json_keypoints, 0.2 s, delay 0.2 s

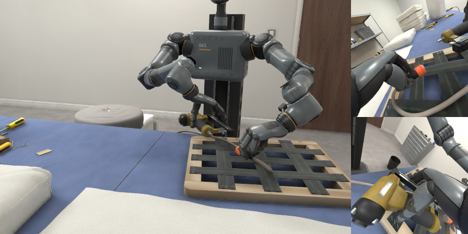R 509 65 118, -6 10 -99, -58 81 12, 96, tips 16 -13 121, 29 108 123, 6 105 125, -18 106 122. L 704 252 93, -1 -33 -94, -60 76 -26, 11, tips 17 -32 123, 25 -63 125, 6 -57 124, -14 -43 56. Camera 1606 340 481, -90 -33 -29, -35 94 1
{"right": {"points": [516.9, 53.3, 237.0, 542.8, 18.2, 111.1, 475.7, 111.8, 124.6], "thumb": [16.4, -13.0, 121.5], "index": [29.2, 107.7, 122.8], "middle": [5.6, 105.0, 125.1], "ring": [-17.9, 105.9, 121.7]}, "left": {"points": [705.3, 291.5, 206.8, 694.9, 263.9, 89.4, 713.7, 240.1, 97.5], "thumb": [17.0, -32.0, 123.4], "index": [24.9, -62.8, 124.9], "middle": [5.6, -56.8, 124.4], "ring": [-13.6, -43.1, 56.4]}}

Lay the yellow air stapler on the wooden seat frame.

{"right": {"points": [539.7, 116.4, 221.1, 569.0, 88.9, 95.9, 493.0, 163.9, 107.7], "thumb": [17.8, 21.1, 125.2], "index": [29.2, 85.0, 128.0], "middle": [5.6, 90.6, 125.9], "ring": [-18.9, 98.9, 123.2]}, "left": {"points": [698.6, 288.4, 208.0, 695.2, 262.3, 90.5, 706.0, 246.2, 95.4], "thumb": [16.6, -62.5, 111.0], "index": [23.0, -40.6, 115.8], "middle": [5.6, -40.8, 115.2], "ring": [-13.5, -42.8, 56.4]}}
